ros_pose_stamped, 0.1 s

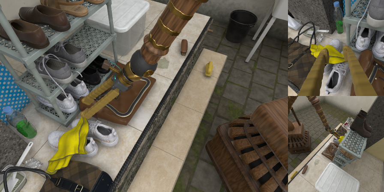R 359 948 234, 9 74 -67, 98 -17 -5, 47. Camera -151 866 930, 57 -18 -80, -29 -96 1
pose: {position: {x: 0.3591, y: 0.9483, z: 0.2344}, orientation: {x: -0.705, y: -0.581, z: -0.295, w: 0.280}}
gripper: {position: 0.0473}

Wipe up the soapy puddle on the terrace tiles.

pose: {position: {x: 0.3354, y: 0.9875, z: 0.2110}, orientation: {x: -0.667, y: -0.629, z: -0.280, w: 0.286}}
